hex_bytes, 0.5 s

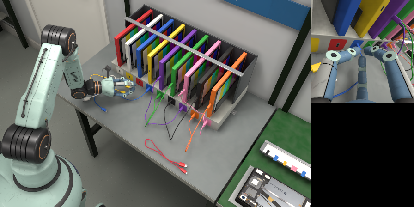R -118 1126 989, 96 18 22, 23 -4 -97, 11, tips 0 -13 146, 11 6 147, -13 7 147. Base. Camera 1205, -1 79 62, 100 1 0

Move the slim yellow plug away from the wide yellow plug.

89E7BA74D6127EDBF9F608008028007F07F180380F7F8801800800800
